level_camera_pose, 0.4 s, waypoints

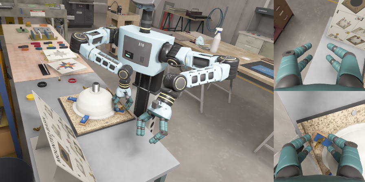R -2 649 924, 1 100 0, -95 0 -31, 43, tips 18 -30 131, 19 30 131, -19 30 131, -19 -29 131. L 101 481 518, -36 79 -50, -81 0 59, 38, tips 18 27 131, 19 -27 131, -19 -27 131, -19 27 130. Base. Camera 712, 7 50 86, 99 -13 0
R499662481501600500405500469043t500500500i500500500m500500500r500500500 L525620380464579450419500559038t500500500i500500500m500500500r500500500 B500500500

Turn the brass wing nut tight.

R499662481500600500403500523044i500501500 L525620380464579450419500559037
